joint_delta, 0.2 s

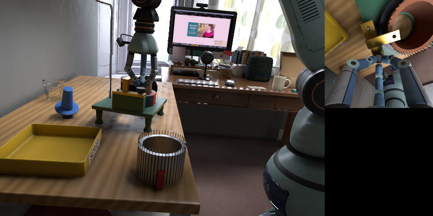R joints 19 12 97 4 61 130, 439 -148 163, 0 0 -100, -87 -49 0, 13, tips 0 -14 147, 13 7 146, -12 8 146. Torso joints 151. Base. Camera 386 611 320, -2 -95 -30, -100 0 8

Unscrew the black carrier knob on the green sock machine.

R499503502498496793501t500499500i499500500m500500500 B500500500
